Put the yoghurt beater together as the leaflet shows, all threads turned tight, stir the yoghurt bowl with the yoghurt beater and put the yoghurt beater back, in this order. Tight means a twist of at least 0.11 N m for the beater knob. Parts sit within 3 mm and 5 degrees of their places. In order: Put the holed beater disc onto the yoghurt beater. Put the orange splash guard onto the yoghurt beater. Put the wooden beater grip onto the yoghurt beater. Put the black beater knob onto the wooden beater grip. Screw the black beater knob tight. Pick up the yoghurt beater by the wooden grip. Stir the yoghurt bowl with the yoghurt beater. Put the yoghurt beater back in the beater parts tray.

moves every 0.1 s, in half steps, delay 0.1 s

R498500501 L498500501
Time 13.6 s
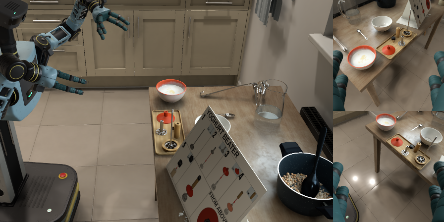C535 R423671529556557561578489439112t519434631i519566631m481566631r481434631e354702472 L447677653566545439431502427112t519566631i519434631m481434631r481566631e377710723

R498494501e500496500 L498494501
R498484501e500486500 L498484501e500484500
R497468499e500468500 L498468501e500468500
R497450499e516462502 L498450501e506456498
R498436501e532456504 L498436501e511446495
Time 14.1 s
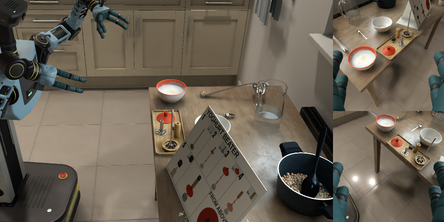C535 R423669529556557561578489439112t519434631i519566631m481566631r481434631e354700472 L447675653566545439431502427112t519566631i519434631m481434631r481566631e377708723

R498432501e534452503 L497432499e511442495
R499434503e520446502 L497434499e507440497
R498438501e507442501 L497438499e502442499
R496440502e500442500 L496440502e500442500
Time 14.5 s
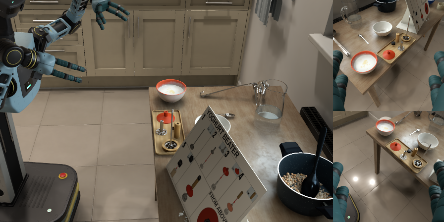C535 R423658529555557561578489439112t519434631i519566631m481566631r481434631e359692473 L447664653566545440431502427112t519566631i519434631m481434631r481566631e379698723

R498444501e497444499 L498444501e498444501
R498444501e500444500 L498444501e500444500
R498444501e498444501 L498444501e500444500
R497450499e488444498 L497450499e496448502
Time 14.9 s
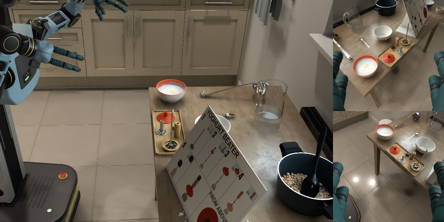C535 R423649529556557561578489439112t519434631i519566631m481566631r481434631e359682473 L447654653566545439431502427112t519566631i519434631m481434631r481566631e379688723

R497464499e462442497 L497464499e487454505
Re466462497 Le486474504
L496492502
hold
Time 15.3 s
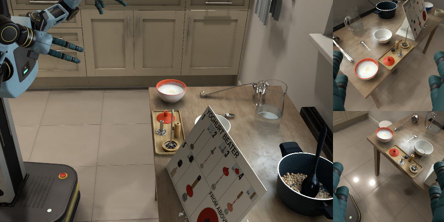C535 R423642529555557561578489439112t519434631i519566631m481566631r481434631e354673472 L447647653566545439431502427112t519566631i519434631m481434631r481566631e377680723

R498498501
hold
hold
hold
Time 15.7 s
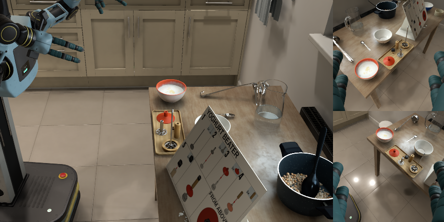C535 R423642529555557561578489439112t519434631i519566631m481566631r481434631e354672472 L447647653566545439431502427112t519566631i519434631m481434631r481566631e377680723

B502497501
B506489504
B512478507
B518468510
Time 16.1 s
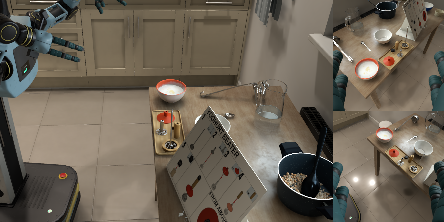C535 R423641529555557561579488439112t519434631i519566631m481566631r481434631e356672470 L447647653566545440432502427112t519566631i519434631m481434631r481566631e378680722

B523460512
B527453515
B530447517
B532443518
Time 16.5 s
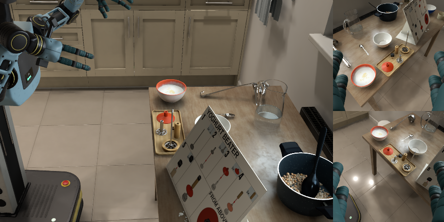C535 R434642514553557563581489442112t519434631i519566631m481566631r481434631e368672455 L454647639568545442434502425112t519566631i519434631m481434631r481566631e382680707

B533442519
B534442519
B533443518
B530447516
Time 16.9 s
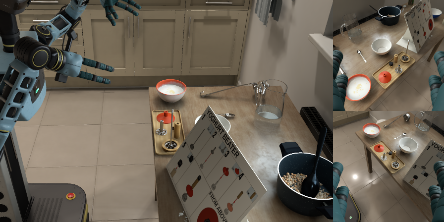C535 R452642495550557566584489447112t519434631i519566631m481566631r481434631e389672432 L465647621571545446439502421112t519566631i519434631m481434631r481566631e388680684

B526453515
B522460513
B518469510
B512478507
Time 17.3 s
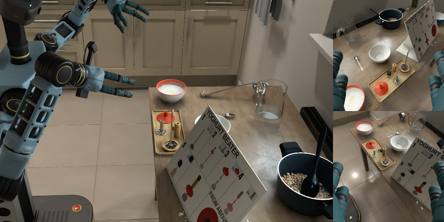C535 R467642479546557568586489450112t519434631i519566631m481566631r481434631e407672414 L474647605573545449442503418112t519566631i519434631m481434631r481566631e395680666

B506489504
hold
hold
hold
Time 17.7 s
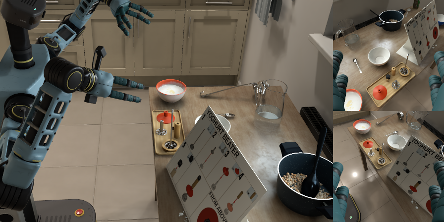C535 R472642475546557569587489452112t519434631i519566631m481566631r481434631e413672409 L477647601574545450443502418112t519566631i519434631m481434631r481566631e397680661

hold
hold
hold
hold
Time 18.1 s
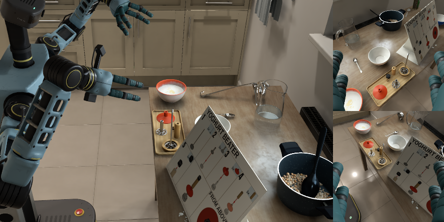C535 R472642476546557569587489452112t519434631i519566631m481566631r481434631e413672409 L477647602574545450443502418112t519566631i519434631m481434631r481566631e397680661

L498500501t500499500i500501500m500501500r500499500
L501508493501500502500t500488500i500512500m500512500r500488500
L509518481t500488500i500512500m500512500r500488500
L519536464502498506500t500495500i500504500m500504500r500496500
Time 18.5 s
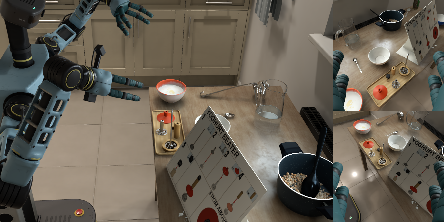C535 R472642476546557568587489452112t519434631i519566631m481566631r481434631e413672409 L477647602574545450443502418110t519562631i519437631m481437631r481563631e398680661

L531556445506498508500t500494501i500511502m500511502r500489502
L540572431507496512500t500498500i500503500m500503500r500497500
L546580419508496514500t500494501i500510501m500510501r500491501
L546586415508496514500t500487500i500520500m500520500r500481500
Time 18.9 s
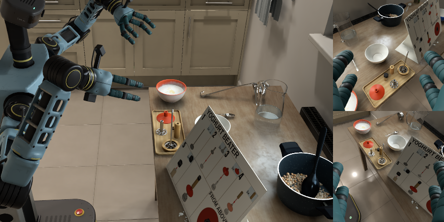C535 R472642476546557568587489451112t519434631i519566631m481566631r481434631e413672409 L482656594572550452444502417089t519553632i519448632m481448632r481552632e404682659

L548586414508496514500t500499500i500501500m500501500r500498500
L546588415508496514500t500505498i500492498m500492498r500507498
L548588414508496514500t500508499i500488498m500488498
L548588414508496514500
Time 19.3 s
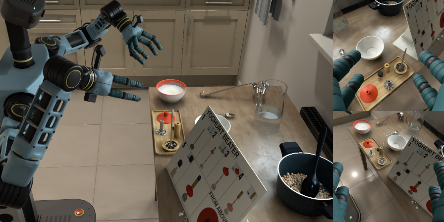C535 R472642476546557568587489451112t519434631i519566631m481566631r481434631e413672409 L491671580569558457446501416079t519549632i519454633m481454633r481546632e418687652

L548588414507496512500
L544582420507496512500
L540576426507496510500
L530558444504498509500
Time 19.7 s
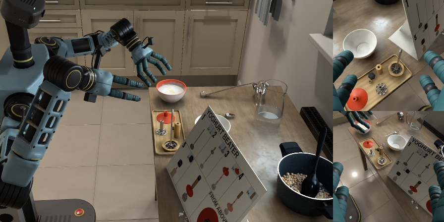C535 R472642475546557568587489451112t519434631i519566631m481566631r481434631e413672409 L499686565565566461448500415090t519553631i519447631m481447631r481553631e431691642

L521540463502498506500
L509522481
hold
L498502501500500500500
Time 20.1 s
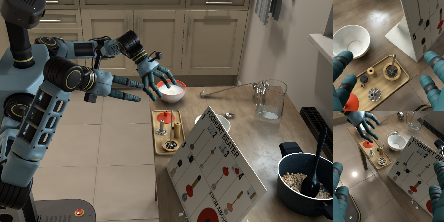C535 R472642475546557568587489451112t519434631i519566631m481566631r481434631e412672409 L504694557562569463449500414090t519553631i519447631m481447631r481553631e436693636

hold
L499498503
hold
L497504503t500488500i500512500m500512500r500487500
L493516509500498500500
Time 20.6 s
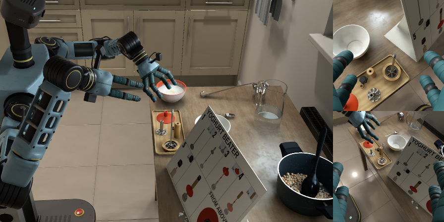C535 R472642475546557569587489452112t519434631i519566631m481566631r481434631e412672409 L504694557562569463449500414089t519553631i519448631m481448631r481552631e436693635

L484538520500496500500t500489500i500512500m500512500r500488500
L477564532500494500500t500489500i500512500m500512500r500488500
L469588544500492500500t500488500i500512500m500512500r500488500
L464606552500490500500t500488500i500512500m500512500r500488500
